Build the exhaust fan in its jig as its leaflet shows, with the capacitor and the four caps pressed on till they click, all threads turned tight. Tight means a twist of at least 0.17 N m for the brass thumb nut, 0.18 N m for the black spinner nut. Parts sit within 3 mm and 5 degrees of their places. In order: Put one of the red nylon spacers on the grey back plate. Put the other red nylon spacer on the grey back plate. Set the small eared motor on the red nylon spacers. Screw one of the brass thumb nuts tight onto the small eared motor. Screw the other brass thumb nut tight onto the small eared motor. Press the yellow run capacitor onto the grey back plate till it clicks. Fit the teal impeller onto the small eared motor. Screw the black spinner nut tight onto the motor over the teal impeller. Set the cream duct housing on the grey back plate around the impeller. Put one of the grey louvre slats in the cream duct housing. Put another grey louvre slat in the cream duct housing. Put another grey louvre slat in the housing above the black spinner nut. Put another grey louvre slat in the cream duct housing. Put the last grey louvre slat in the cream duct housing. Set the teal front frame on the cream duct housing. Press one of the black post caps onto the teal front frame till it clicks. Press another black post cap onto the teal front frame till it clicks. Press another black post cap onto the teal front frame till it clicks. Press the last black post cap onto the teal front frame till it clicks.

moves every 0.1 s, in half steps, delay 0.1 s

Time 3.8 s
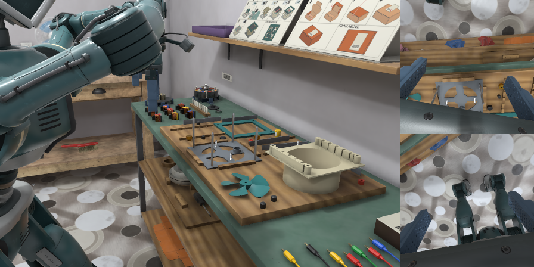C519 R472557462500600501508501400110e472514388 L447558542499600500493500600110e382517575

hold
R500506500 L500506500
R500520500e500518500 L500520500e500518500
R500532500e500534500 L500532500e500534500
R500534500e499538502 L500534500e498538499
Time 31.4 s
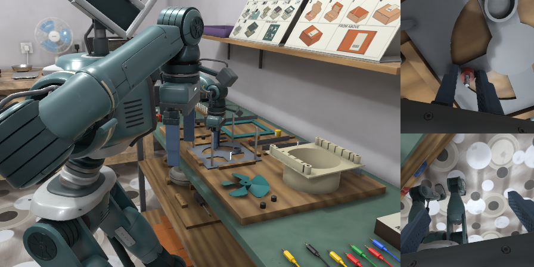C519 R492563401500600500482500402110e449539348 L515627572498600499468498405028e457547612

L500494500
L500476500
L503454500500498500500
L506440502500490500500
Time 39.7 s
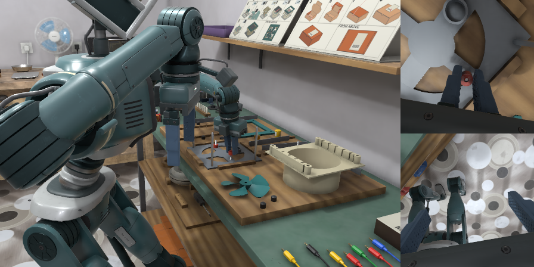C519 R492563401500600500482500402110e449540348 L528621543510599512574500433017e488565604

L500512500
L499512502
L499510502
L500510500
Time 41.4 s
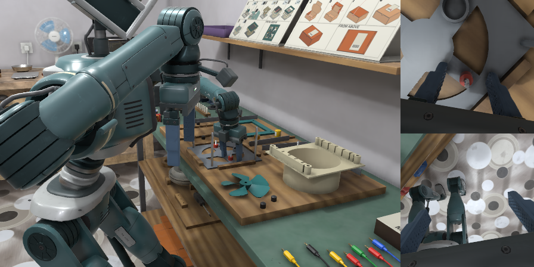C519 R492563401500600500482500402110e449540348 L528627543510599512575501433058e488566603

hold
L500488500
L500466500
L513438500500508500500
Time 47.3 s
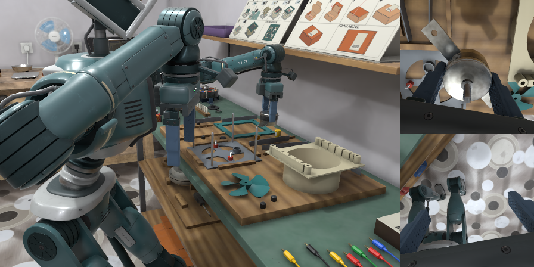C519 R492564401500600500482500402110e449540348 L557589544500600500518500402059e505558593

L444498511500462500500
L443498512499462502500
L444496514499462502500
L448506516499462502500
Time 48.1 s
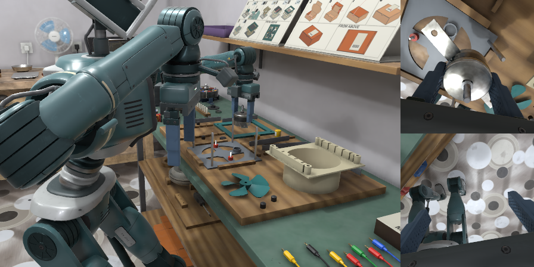C519 R492563401500600500482500402110e449540348 L535593550500600500566500425059e487557605

L455560523500468500500
L458558522500470500500
L462554521500474500500
L472546518500480500500
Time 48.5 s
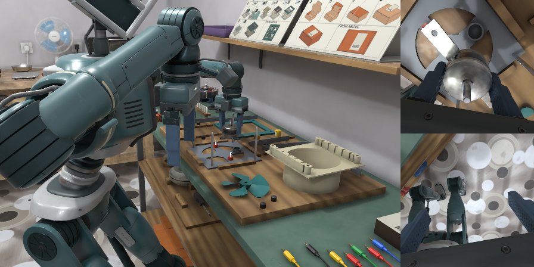C519 R492563401500600500482500402110e449540348 L526607554499600500582500442059e475555610

L481534513500488500500
L491520505500494500500
L496508502
hold
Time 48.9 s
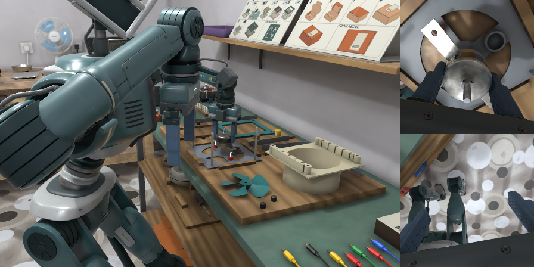C519 R492563401500600500482500402110e449540348 L521615557499600499587500452059e470553611

hold
hold
L500498500
L497502500502500501500
L496506499
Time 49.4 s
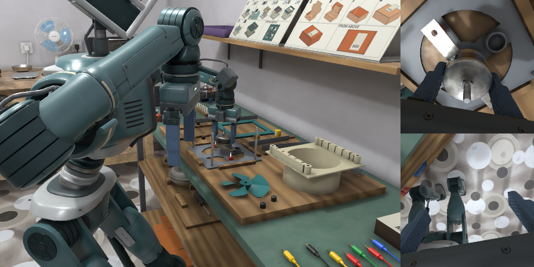C519 R492563401500600500482500402110e449540348 L521616557499600500587500452059e470553611

L497508500
L500508500
L500506500
L498506499
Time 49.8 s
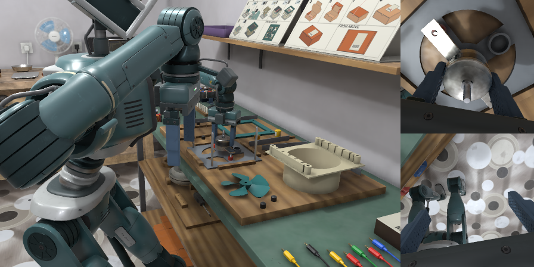C519 R492563401500600500482500402110e449540348 L521618557499600500587501452059e470554611

L498506499
L500506500
L500506500
L499508502
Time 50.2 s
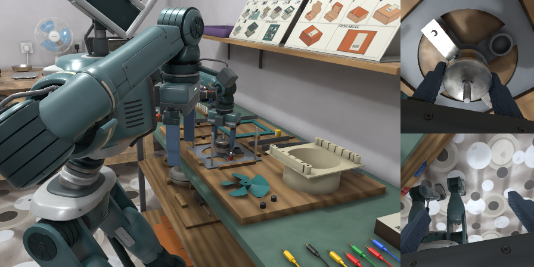C519 R492563401500600500482500402110e449540348 L521620557499600500588501452059e470554611

L498508499
L500506500
L500506500
hold
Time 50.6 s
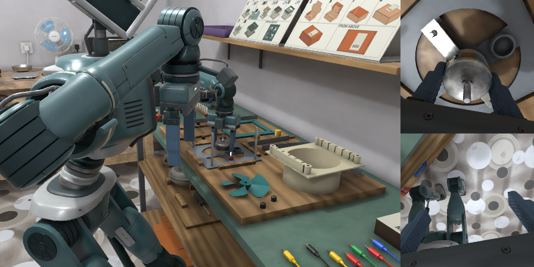C519 R492563401500600500482500402110e449540348 L521622557499600500588501452059e471554611

L500500500
hold
hold
L500496500
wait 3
L500500500500500500511
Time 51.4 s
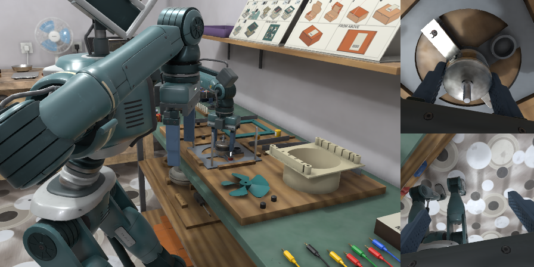C519 R492563401500600500482500402110e449540348 L521623557499600500588501452059e471554611

hold
hold
hold
L500494500
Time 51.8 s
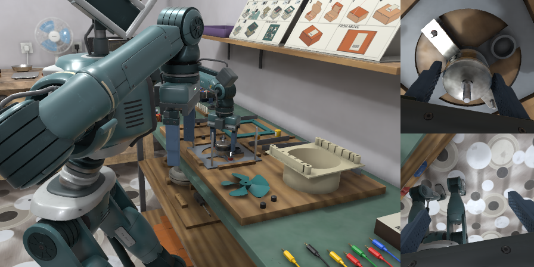C519 R492563401500600500482500402110e449539348 L521623557499600500588501452070e471554611

L500476500
L500458500500498500500
L504448501
L516446506500496500500
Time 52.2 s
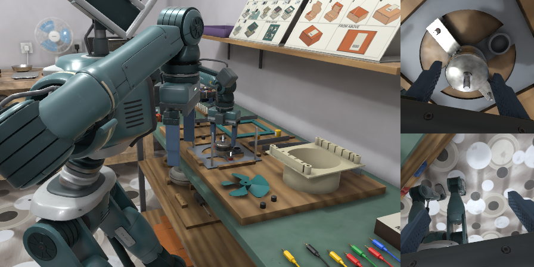C519 R492563401500600500482500402110e449540348 L521617557499600500588501452070e470554611

L534450512500494500500
L546462520500492500500
L552480525500490500500
L558498533500488500500
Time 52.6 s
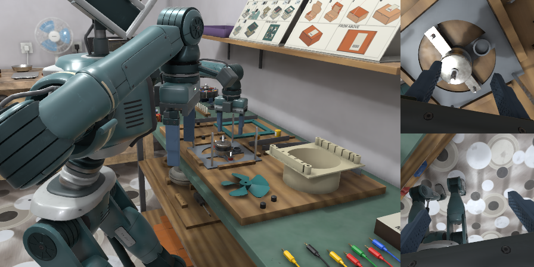C519 R492563401500600500482500402110e449540348 L528607560499600500590501456070e472554610

L570512547500486500500
L577518561500484500500
L575520572501482498500
L569522580501480498500
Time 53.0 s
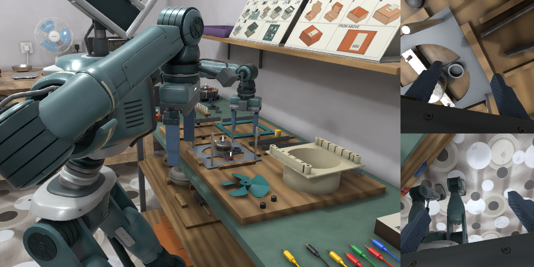C519 R492563401500600500482500402110e449540348 L543609571499600499594501466070e478557609

L558526587501480498500
L548528589501482498500
L536526585503484497500
L525522570503488497500
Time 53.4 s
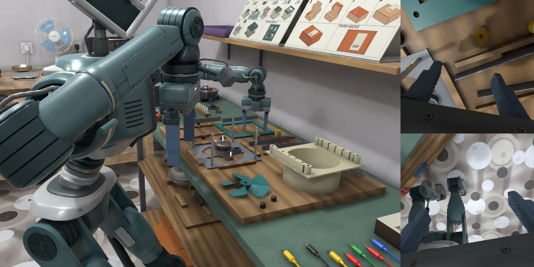C519 R492563401500600500482500402110e449540348 L555615588499600499598501480070e482559607

L514520548503492500500
L507518529
L503510513
hold
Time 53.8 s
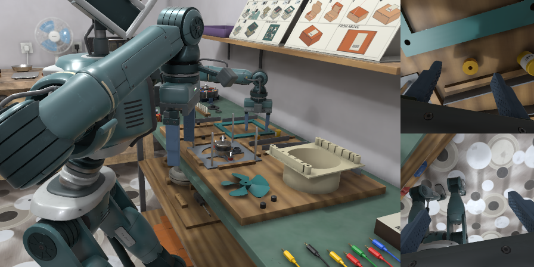C519 R492563401500600500482500402110e449540348 L558619597499600500599501485070e484560606

hold
L505510497498498499467
L507522495
L507530495
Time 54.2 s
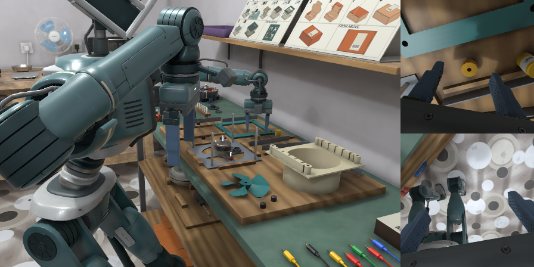C519 R492563401500600500482500402110e449540348 L559620597500600499599500485060e484561606

L504528498
L501522498
L500516500
hold
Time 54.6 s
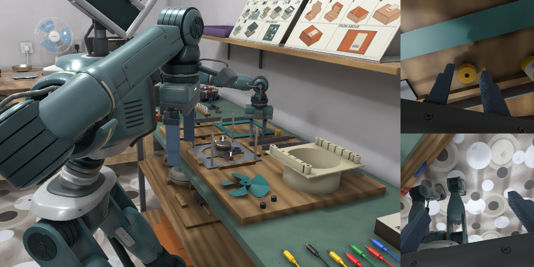C519 R492563401500600500482500402110e449540348 L559625597500600499599500486037e485562605

L500504500
hold
hold
L500500500500500500463
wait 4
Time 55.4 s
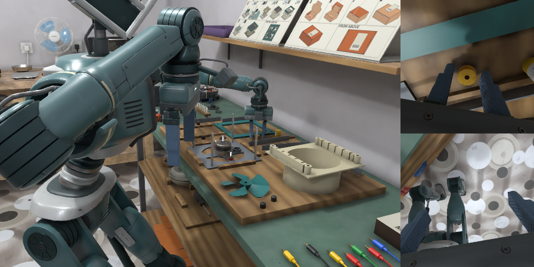C519 R492563401500600500482500402110e449540348 L559626597500600499599500485037e485563605

hold
hold
hold
L500496497
L499478492
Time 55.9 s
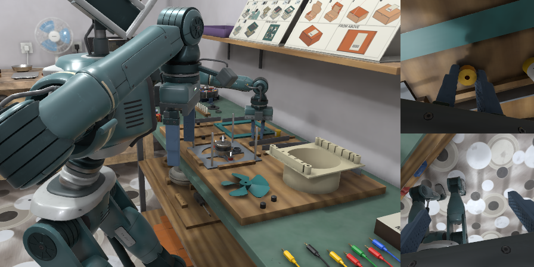C519 R492563401500600500482500402110e449540348 L559626597500600499599500485024e485563605

L495460481
L488448451
L477448421498500499500
L460460407
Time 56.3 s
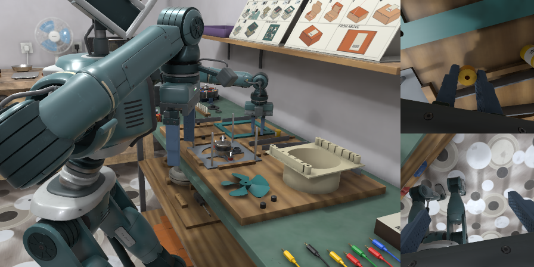C519 R492563401500600500482500402110e449540348 L558619591500600499599500485024e484561606

L446472408500502500500
L427480422
L410484439499502502500
L396488463
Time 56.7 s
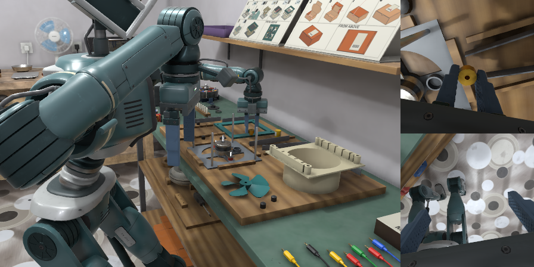C519 R492563401500600500482500402110e449540348 L547612573501600500599499484024e480558608

L391492485
L397500505e407456519
L408510517499502502500
L436518517
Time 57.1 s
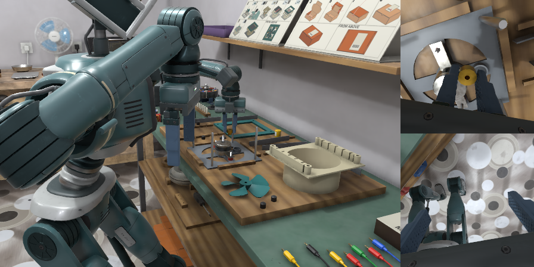C519 R492563401500600500482500402110e449539348 L525611569501600500599499484024e463550612

L461522512
L485516506
hold
hold
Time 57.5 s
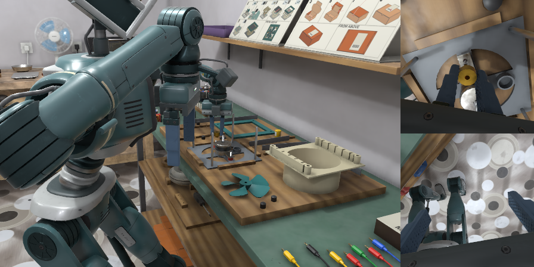C519 R492563401500600500482500402110e449540348 L515615572500600499599500483024e454545612

L500500500
hold
L499502502
L497506503502500501500
L496506502
L496506502
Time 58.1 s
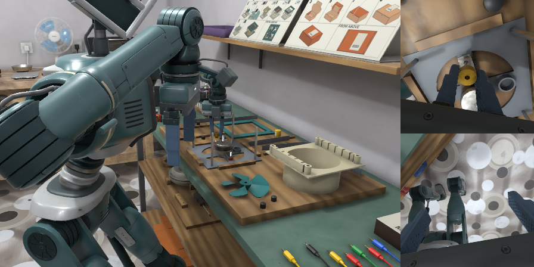C519 R492563401500600500482500402110e449539348 L515616572500600500599500483024e454545612

L497506500
L500508500
L500510500
L500510500
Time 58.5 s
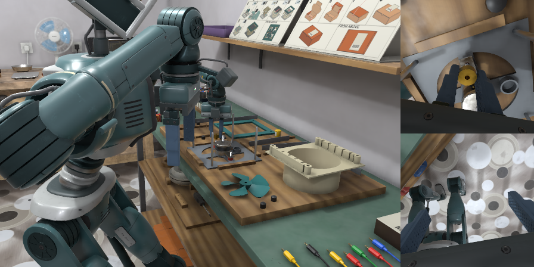C519 R492563401500600500482500402110e449539348 L515617572500600500599500483024e454545612

L500510500
L500508500
L500508500
L500508500
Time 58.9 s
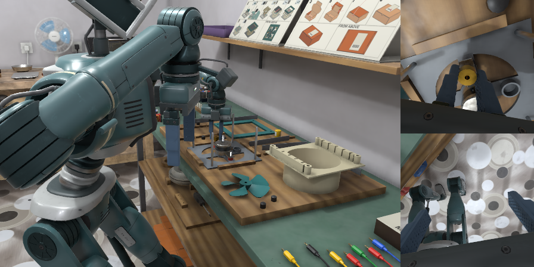C519 R492563401500600500482500402110e449539348 L515619572500600500599500483024e454545612

L500510500
L500510500
hold
L500500500
hold
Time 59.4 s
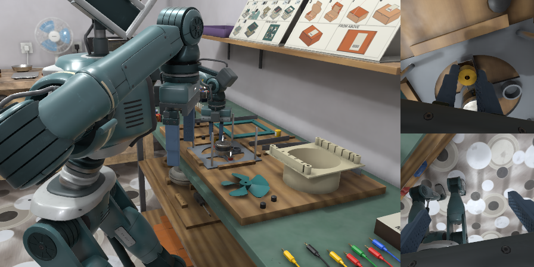C519 R492563401500600500482500402110e449539348 L515620572499600500599501483024e455545612

hold
hold
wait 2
L500500500500514500500
L500500500500552500500
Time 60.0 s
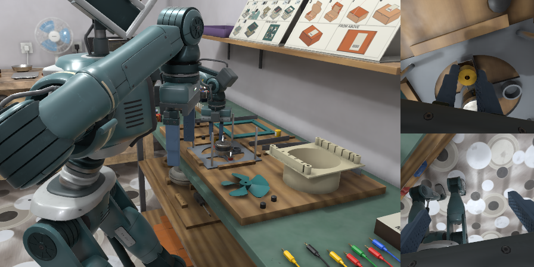C519 R492563401500600500482500402110e449540348 L515620572499600500598501482024e455545612

L500502500500584500500
L500502500500596500500
L500502500500598500500
L500502500500600500500
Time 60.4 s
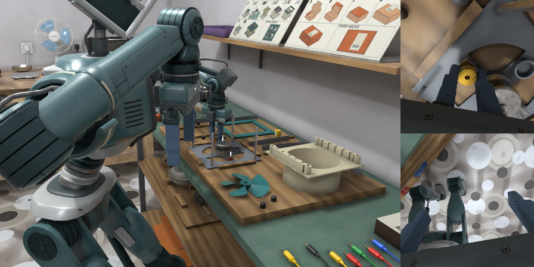C519 R492563401500600500482500402110e449539348 L515621572500600500572500431024e455545612

L500502500500600500500
L500502500502598501500
L500502500502598501500
L500502500502598501500
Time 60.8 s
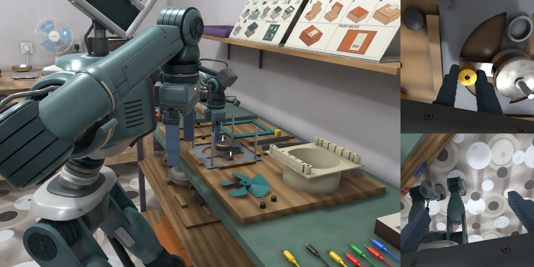C519 R492563401500600500482500402110e449539348 L515621572500600500509500400024e455544612

L500502500502600501500
L500502500502600501500
L500502500502598501500
L500502500502598501500
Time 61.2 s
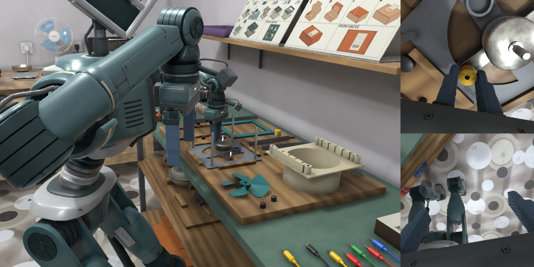C519 R492563401500600500482500402110e449539348 L515621572500600500441500419024e455543612

L500502500500584500500
L500502500500560500500
L500502500500540500500
L500502500500534500500
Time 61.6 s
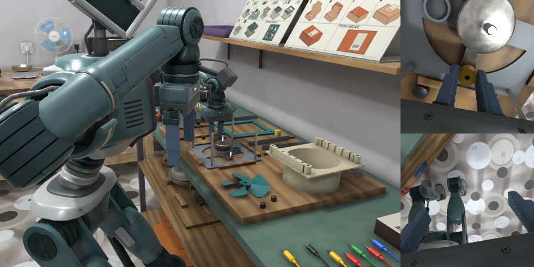C519 R492563401500600500482500402110e449539348 L515621572500600500408500461024e455543612

L500502500502532501500
L500502500502532501500
L500502500500532500500
L498502499500546500500
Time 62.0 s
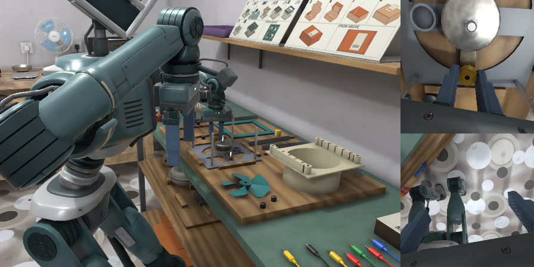C519 R492563401500600500482500402110e449539348 L515621572500600500401500483024e456543612

L498502499500570500500
L498502499499590502500
L498502499500598503500
L498502499502600501500
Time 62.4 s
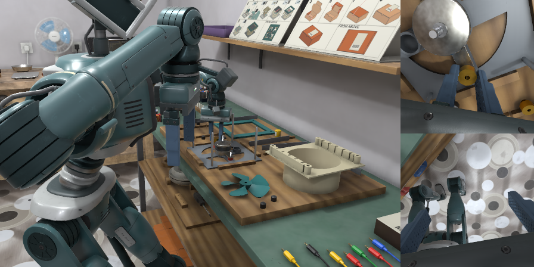C519 R492563401500600500482500402110e449539348 L515621572500600500407500536024e456542612

L498502499502600501500
L498502499500598503500
L498502499500598503500
L498502499500598503500
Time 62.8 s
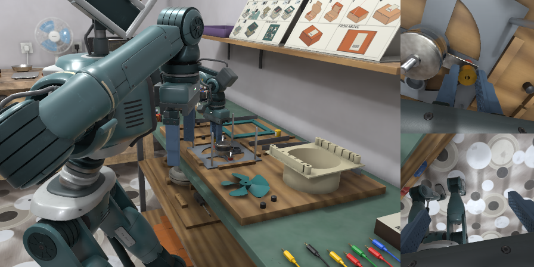C519 R492563401500600500482500402110e449539348 L515621572500600500453500588024e456541612

L498502499502600501500
L498502499502600501500
L498502499502592501500
L500502500502558501500
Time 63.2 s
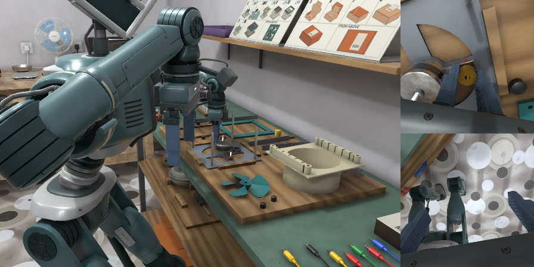C519 R492563401500600500482500402110e449539348 L515621572500600499523501597024e456541612

L500502500502524501500
hold
hold
L500502500500452500510
